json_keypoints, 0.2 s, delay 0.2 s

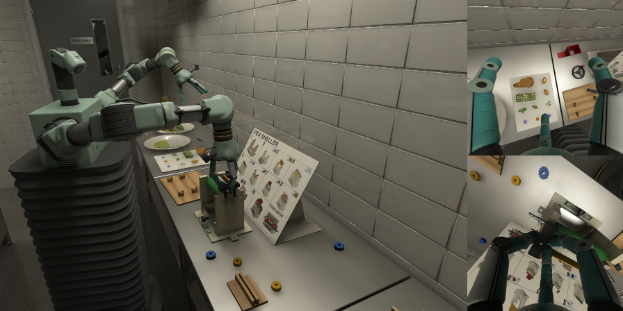R 581 -380 186, 6 -11 -99, -25 96 -12, 17, tips 0 -22 147, 10 9 144, -9 9 144. L 526 329 348, 56 -11 -82, 49 -76 44, 142, tips 0 82 147, 71 -41 147, -71 -41 147. Base. Camera 470 -1217 618, 14 92 -37, 99 -16 -2
{"right": {"points": [574.3, -367.1, 305.3, 585.8, -397.7, 188.4, 576.8, -362.6, 184.0], "thumb": [0.0, -21.6, 146.8], "index": [10.4, 9.2, 143.6], "middle": [-9.5, 9.2, 144.4]}, "left": {"points": [458.4, 342.8, 446.1, 565.2, 268.0, 383.0, 486.0, 390.5, 312.2], "thumb": [0.0, 82.0, 146.6], "index": [71.1, -41.0, 146.5], "middle": [-71.1, -41.0, 146.5]}, "base": [0.0, 0.0, 0.000]}

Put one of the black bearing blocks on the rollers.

{"right": {"points": [574.5, -367.6, 290.4, 584.2, -391.2, 172.6, 578.8, -370.2, 170.0], "thumb": [0.0, -9.5, 141.8], "index": [4.8, 2.1, 139.6], "middle": [-4.3, 0.4, 140.3]}, "left": {"points": [458.5, 343.0, 446.1, 565.3, 268.2, 382.9, 486.1, 390.7, 312.1]}, "base": [0.1, 0.0, 0.000]}
